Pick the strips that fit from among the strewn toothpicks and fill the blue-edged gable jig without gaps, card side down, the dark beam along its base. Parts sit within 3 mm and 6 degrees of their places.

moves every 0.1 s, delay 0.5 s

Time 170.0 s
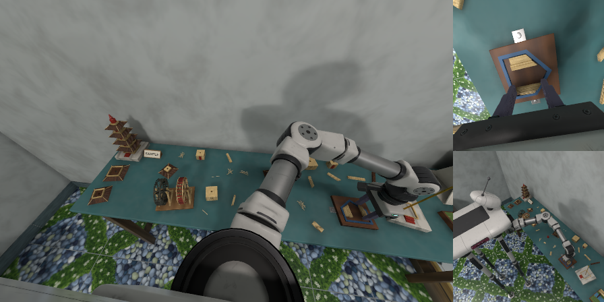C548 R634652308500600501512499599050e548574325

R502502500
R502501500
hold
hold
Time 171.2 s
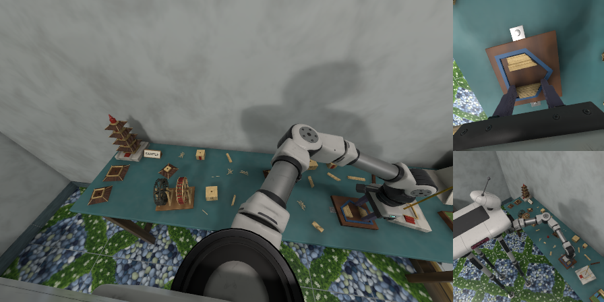C548 R635655308500600501512499599050e549575324

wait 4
R500489500500501500510
R500478502500504500500
R499470509500513500500
R499469517499524500500
R498479523499533500500
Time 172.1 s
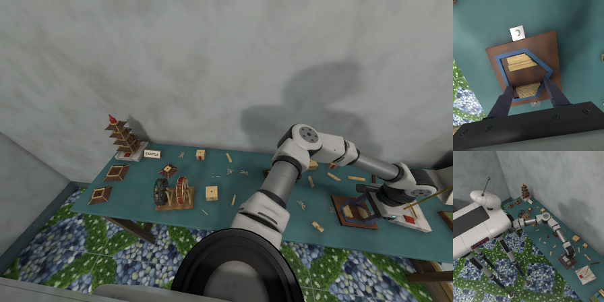C548 R635655308500600501512499599063e549575324

R498491526500537500500
R498499526500539501500
R498500527500540500500
R498500527499540500500
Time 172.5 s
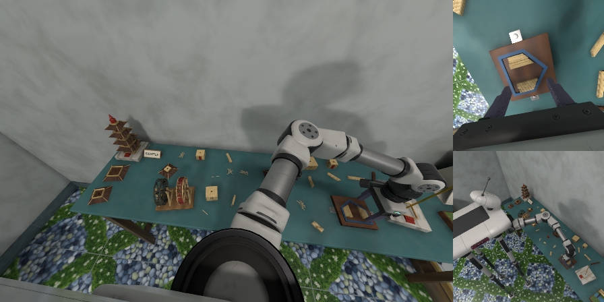C548 R635645310500600501525499597073e547570325

R498500527500540500500
R498500526500540500500
R498500527500540500500
R498500527500540500500
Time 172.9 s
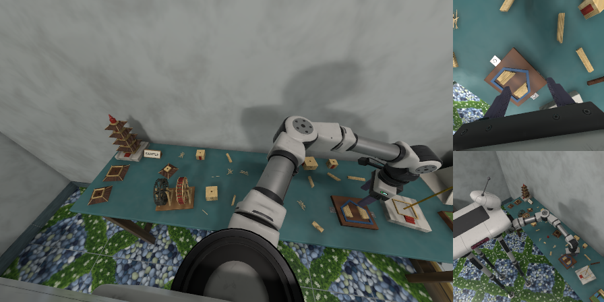C548 R634642321500600501572499569073e544571327

R498500527500540500500
R498500526500540500500
R499501526500539500500
R499505524500536500500
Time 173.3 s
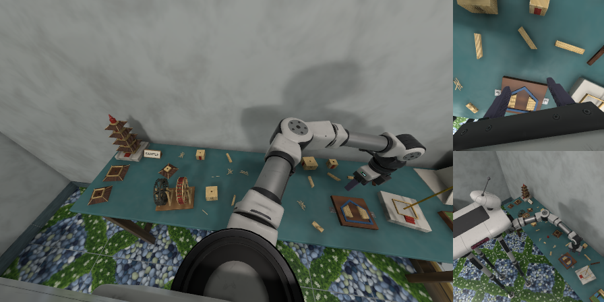C548 R633641332501600500598499518073e543573328

R498509521500532500500
R498514514500522500500
R499516508500512500500
R500511503500505500500
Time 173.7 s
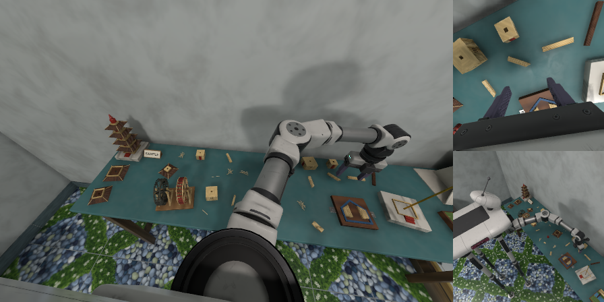C548 R632641344501600500592499460073e543575327

R501504501
hold
hold
hold
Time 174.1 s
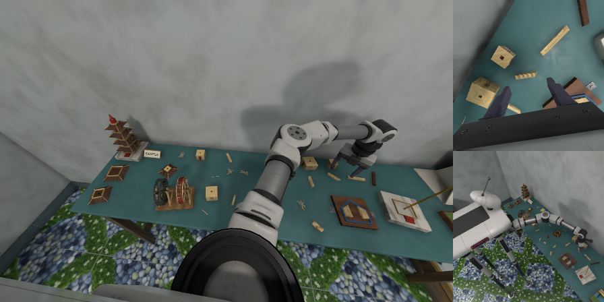C548 R631646351501600499570499428073e545579327

hold
hold
R500506501
R500513501
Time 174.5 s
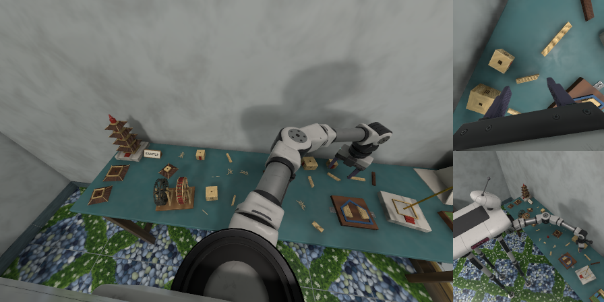C548 R632648352501600499568499426073e545579327

R501519501
R501520501
R500518501
R500513500
R500507500
hold
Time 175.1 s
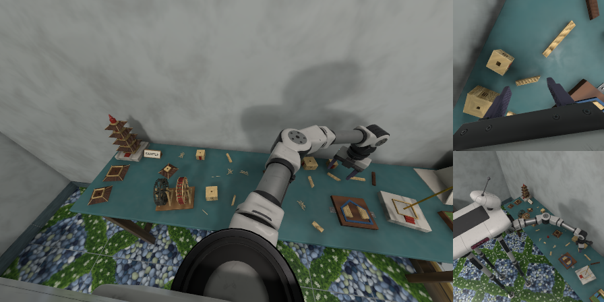C548 R632653352501600499568499426073e546582326

R500501500
hold
hold
R500500500500500500485
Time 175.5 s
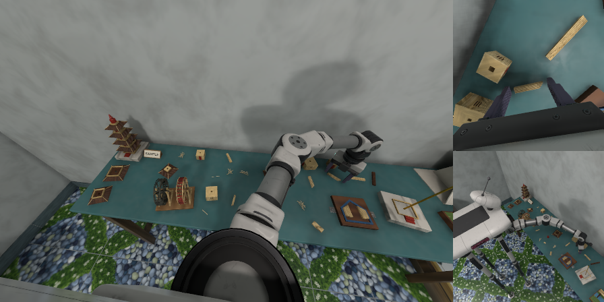C548 R632658353501600499568499426073e547585325

hold
hold
hold
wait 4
R500488500500499500497
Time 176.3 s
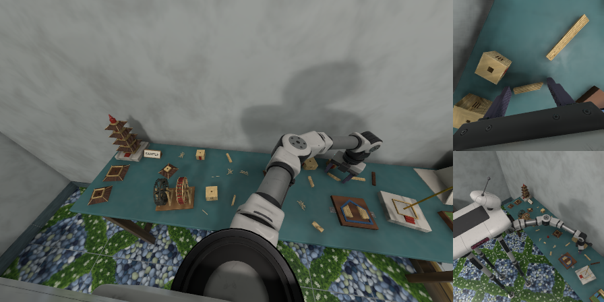C548 R632659353501600499568499426062e547585325

R500476498500497500500
R500463493500489500500
R500460486500479500500
R500470480501469500500
R500486475500462500500
R499497473500459500500
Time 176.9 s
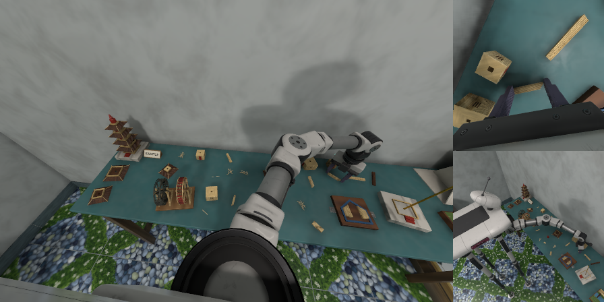C548 R632655352501600499569499427060e546582326

R499499473500459500500
R500500472500459500500
R500500472500459500500
R500500472500459500500
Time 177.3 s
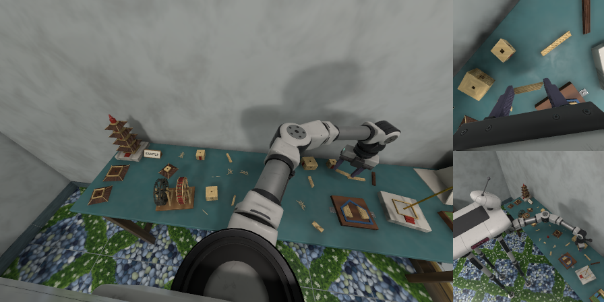C548 R632642346501600500589499455060e543575328

R499500473500459500500
R499500473500458500500
R500501473500458500500
R500501473500459500500
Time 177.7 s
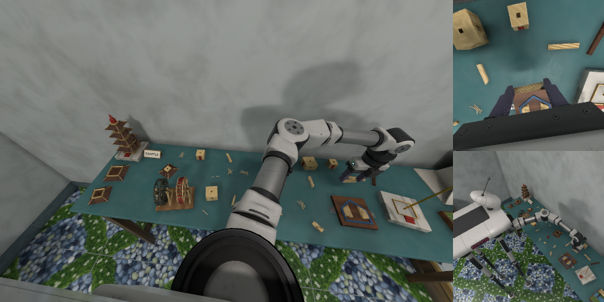C548 R632641334501600501599499514060e541573328

R500502473500460500500
R500510475500463500500
R499520479500468500500
R499524487500479500500
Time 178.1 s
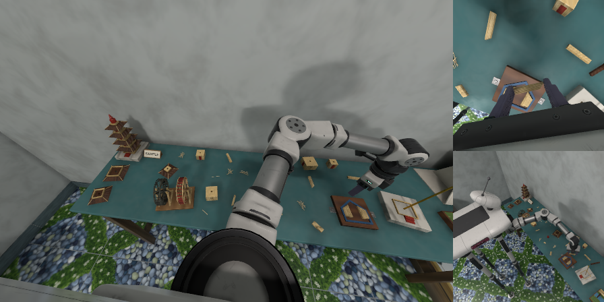C548 R632641322501600501573499568060e542570328

R500521494500491500500
R500513498
R500506500
hold
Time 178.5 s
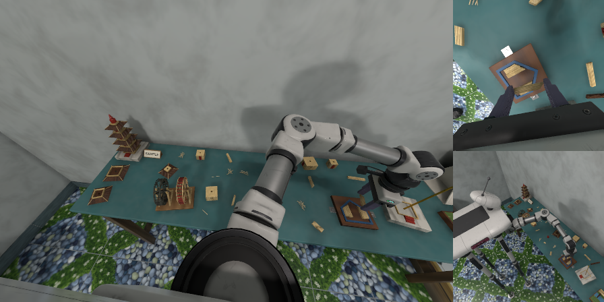C548 R632645311500600501526499597060e545571327

hold
hold
hold
R500500500500499500500
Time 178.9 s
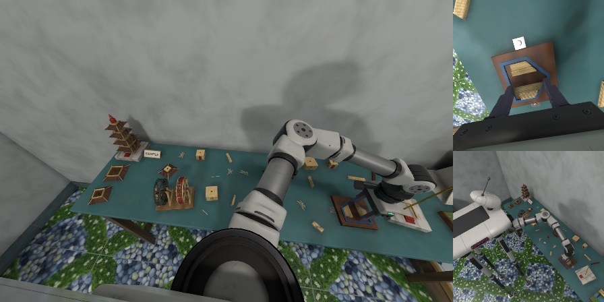C548 R632652309499600501513499599060e545573326

hold
hold
R500501500
R501502500
R501505500
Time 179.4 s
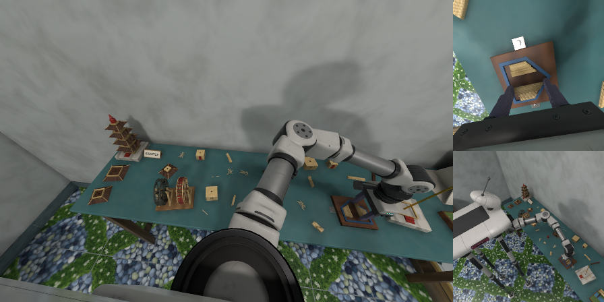C548 R632652309500600501512499599060e545574326

R500506500
R500505500
R500503500
R501502499
R502502499
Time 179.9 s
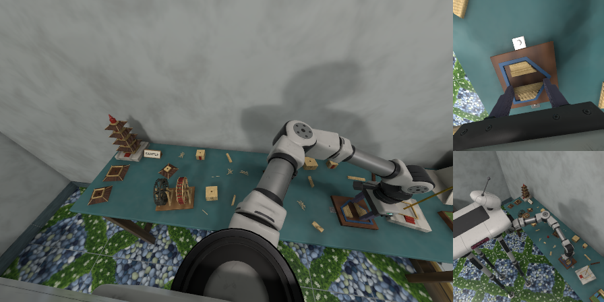C548 R632653309500600501512499599060e546574326

hold
R501500500
hold
hold
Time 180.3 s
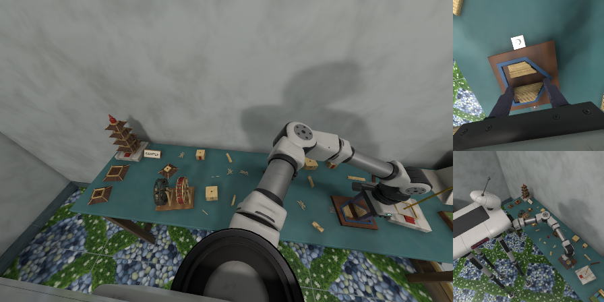C548 R632655309500600501512499599060e546575326

R500500500500500500513
hold
hold
hold
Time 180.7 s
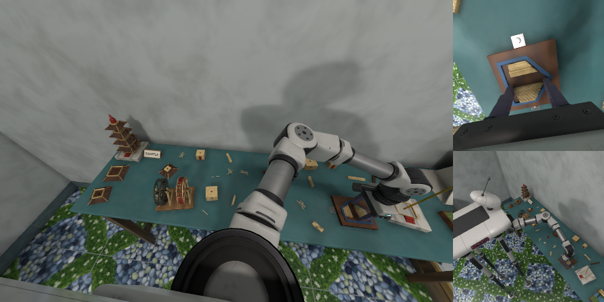C548 R632655309500600501512499599060e547575326

hold
hold
hold
hold
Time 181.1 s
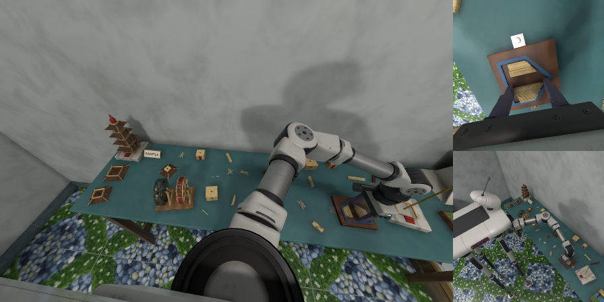C548 R632655309500600501512499599064e547575326

R500489501
R497477503
R488469513500499500500
R477469525500498500500
R467479537500498500500
R460491544500497500500
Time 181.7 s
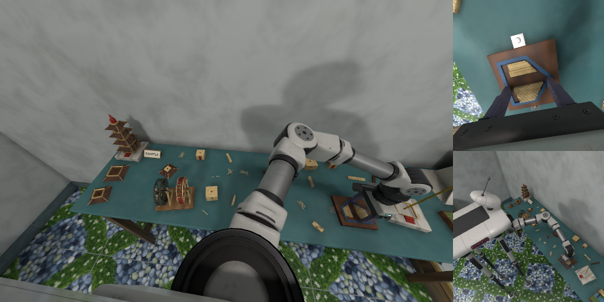C548 R632653309499600501512499599073e546574326

R457499547499497500500
R457501547499497500500
R460505543500497500500
R466510537500497501500
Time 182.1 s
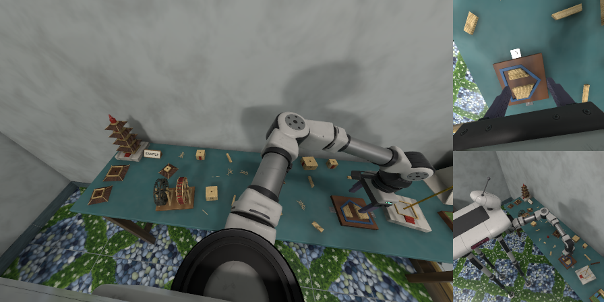C548 R624642319500600501510499599073e536567330

R478515524
R489516512
R496511504
R499505501
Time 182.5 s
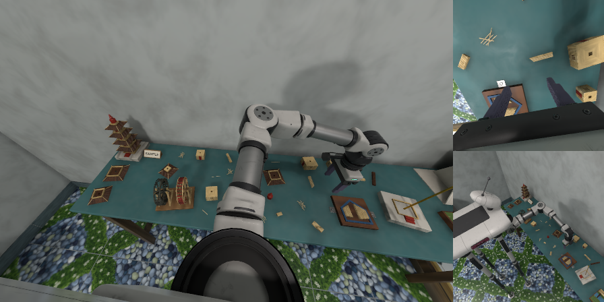C548 R606642338500600501506499600073e517567336

hold
hold
hold
hold
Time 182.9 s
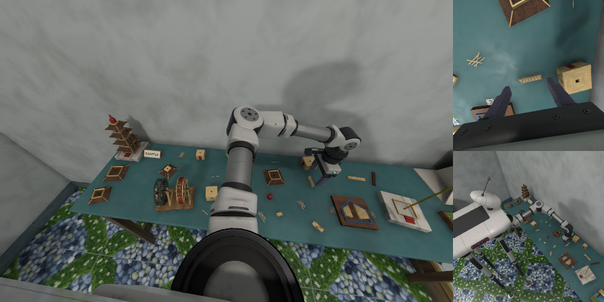C548 R599648345500600500504500600073e512569337

hold
R501506500500499500500
R502513500
R502519500500499500500
R501520501
R500517501
R500512500
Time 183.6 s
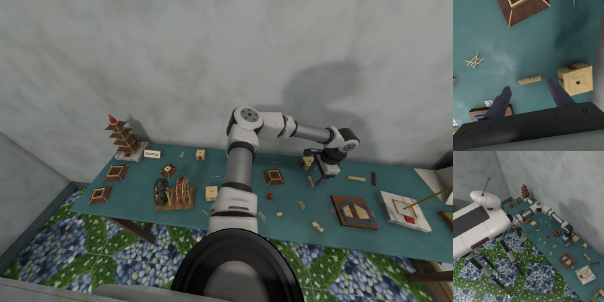C548 R599648345499600501504499600073e512570337

R500507500
hold
R500501500
hold
